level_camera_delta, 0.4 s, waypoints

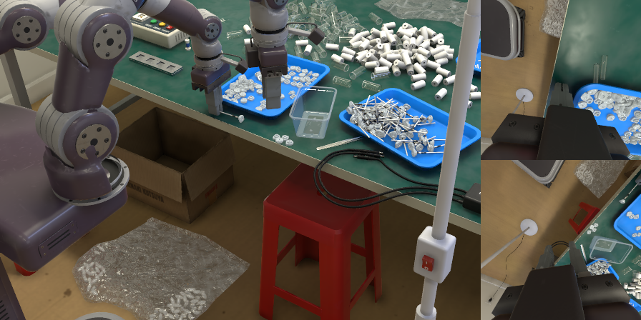R 15 700 1114, -2 100 -2, -13 2 99, 32. L -122 888 1375, 2 100 -1, 57 0 82, 1. Camera 900, -4 61 79, 100 7 0

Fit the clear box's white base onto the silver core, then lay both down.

R500500500500501500500 L501500500500501499511
